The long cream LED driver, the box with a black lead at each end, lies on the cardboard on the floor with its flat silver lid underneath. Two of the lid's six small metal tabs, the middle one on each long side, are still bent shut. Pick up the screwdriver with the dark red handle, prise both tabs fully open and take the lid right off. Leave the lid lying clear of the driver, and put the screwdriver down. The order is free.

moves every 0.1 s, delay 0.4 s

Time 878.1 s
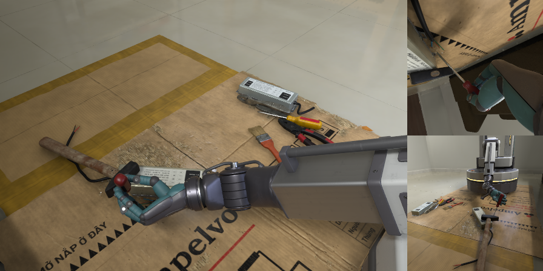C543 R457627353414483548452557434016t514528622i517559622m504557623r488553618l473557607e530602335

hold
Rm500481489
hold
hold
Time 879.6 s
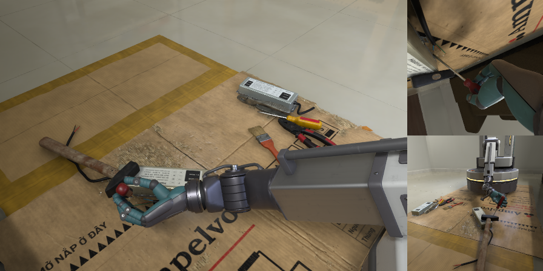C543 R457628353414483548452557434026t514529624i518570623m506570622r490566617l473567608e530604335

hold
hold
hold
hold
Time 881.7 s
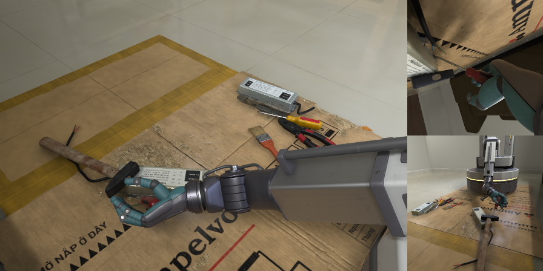C543 R457629353414483548452557434029t514524622i521569623m504568623r487566620l472565608e530605335

Rr500496498
Rt499496499
hold
hold
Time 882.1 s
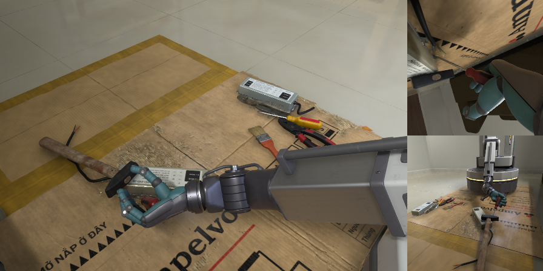C543 R457629353414483548452557434040t509495622i521549618m504549617r489547613l476549605e530605335

R497501502500499499500
R494501504501498498500
R492501504501498498500
R491493504501498498500
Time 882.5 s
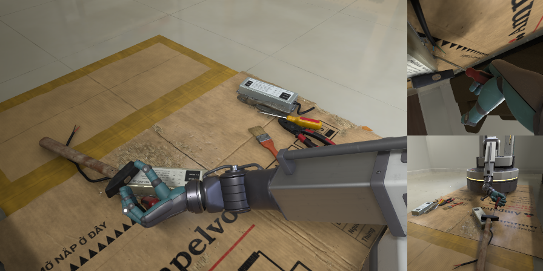C543 R457629353414483548452557434042t508488620i520545616m505545616r489545612l477547604e530606335

R492497504501498498500
R492499504501498498500
R492500504501498498500
R491500504501498498500
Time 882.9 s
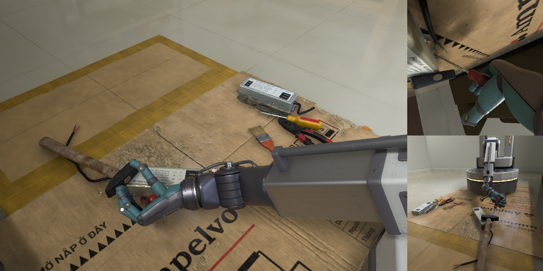C543 R454629354412484545455559433042t508488620i520545616m505545616r489545612l477547604e527603338

R491501504501497498500
R492501504
R492501504501498498500
R492501504501498498500
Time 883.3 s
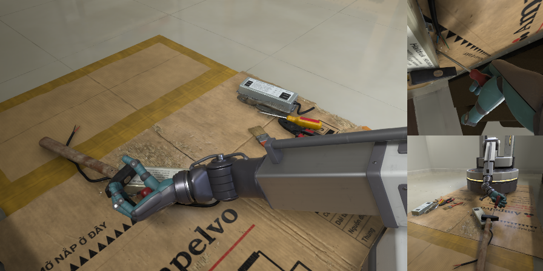C543 R450628356411487543459562433042t508488620i520545616m505545616r489545612l476547604e524602340

R492501504501497498500
R492502504501497498500
R491502504501498498500
R492501503501498498500
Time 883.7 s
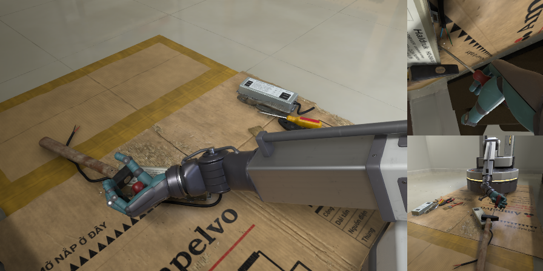C543 R447628357409488540462564433042t508488620i520545616m505545616r489545612l476547604e520601343

R495501502
hold
hold
hold
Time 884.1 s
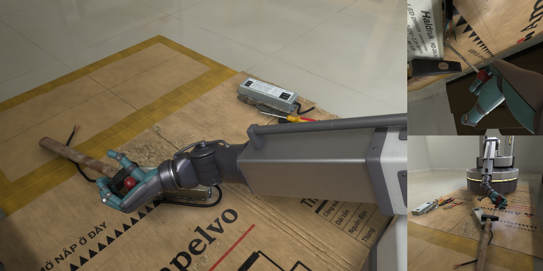C543 R443628359407490536467566433042t508488620i520545616m505545616r489545612l476547604e517600346

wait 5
R499502499500499498500
R498502499500497497500
R497502499500496496500
R498503499500496496500
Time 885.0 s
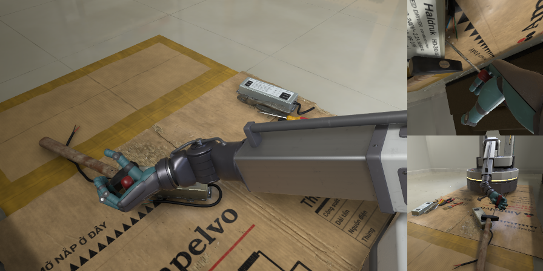C543 R443628359407491536467566433042t508488620i520545616m505545616r489545612l476547604e516600346

R498503499500496495500
R497503499500495495500
R497502499500495496500
R498503499500496496500
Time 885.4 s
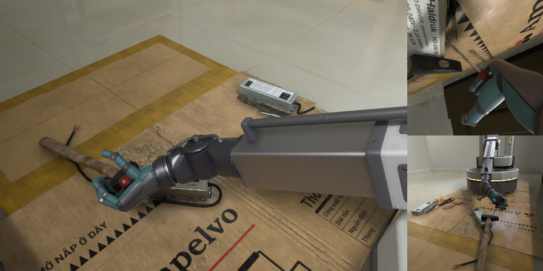C543 R442628358405495532474568431042t508488620i520545616m505545616r489545612l476547604e515599348

R498503499501496495500
R498503499501496495500
R498502499500496496500i501499500
R498502499500497497500
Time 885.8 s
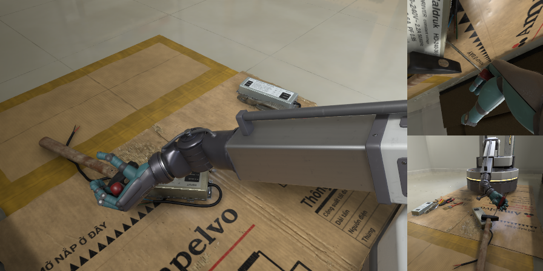C543 R441629358403501526482569430042t508488620i520545616m505545616r489545612l476547604e512597350

R499502499500498498500i501498500
hold
Ri500499500
Ri499501500
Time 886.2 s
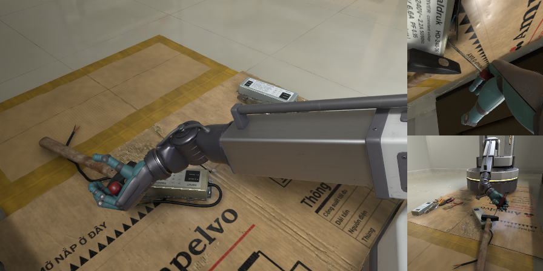C543 R440630357402507520490571430042t508488620i521545616m505545616r489545612l476547604e510595352

Ri499502500
Ri499502500
hold
R499501500
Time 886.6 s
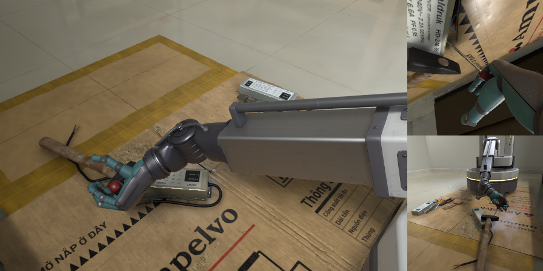C543 R440630357402507520491571430041t508488620i521544616m505545616r489545612l476547604e510595352

hold
Ri500499500
Ri500498500
Ri501498500
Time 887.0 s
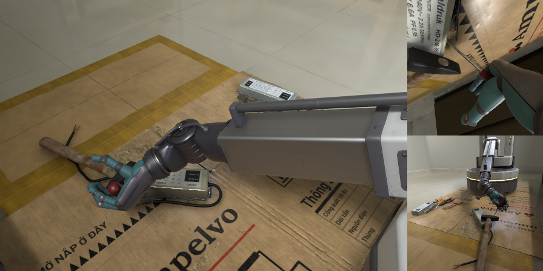C543 R440630357402507520491571430042t508488620i520546616m505545616r489545612l476547604e510595352

Rt507498500i501498500
Rt522492497
Rt521491497
Rt518494497i500505501
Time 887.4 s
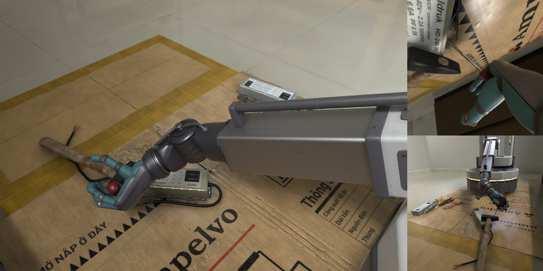C543 R440630357402507520491571430042t508488620i520544617m505545616r489545612l476547604e509595352

Rt512497497i500508502
Rt510500498i499508502
Ri498501499
Rt505500499i498494497
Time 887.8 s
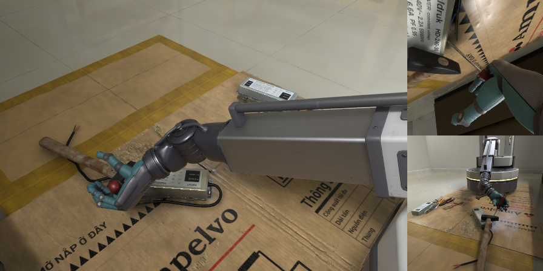C543 R440630357402507520491571430050t529479618i521544617m505545616r489545612l476547604e509595352

Rt505500499i500488495
Rt505500499i501489496
Rt505500499i500492497
Rt505500499
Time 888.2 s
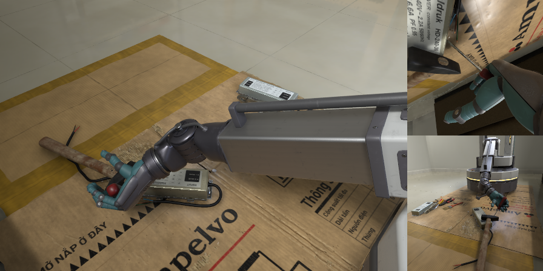C543 R440630357402507520491571430053t539479616i519549617m505545616r489545612l476547604e509595352

Rt505500499i500504503
Rt505498498i503511505
Rt505497498i501511505
Rt505497498i500509503
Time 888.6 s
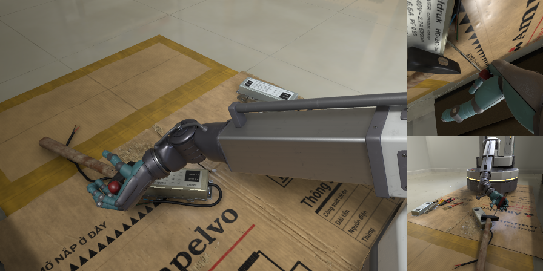C543 R440630357402507520491571430047t546479615i520537613m505545616r489545612l476547604e509595352

Rt505497498i499505501
Rt507499497i498502500
Rt510500496i499496498
Rt512501495i500490495
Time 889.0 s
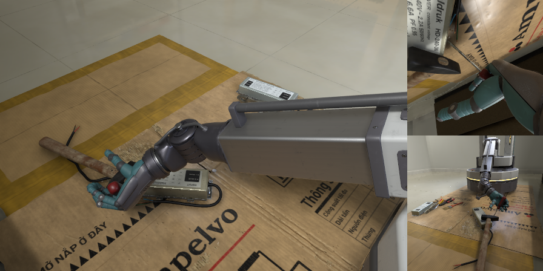C543 R440630357402507520491571430055t552477613i521549618m505545616r489545612l476547604e509595352

Rt511502495i500486493
Rt512503494i499487493
Ri499492496
Rt505502497i500502502
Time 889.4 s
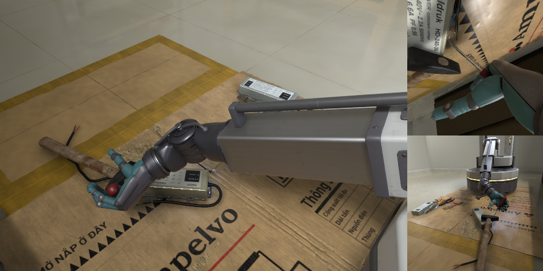C543 R440630357402507520491571430055t563476608i520547617m505545616r489545612l476547604e509595352

Ri501511507
Rt501500499i500517508
Ri501514506
Rt500499500i501506502
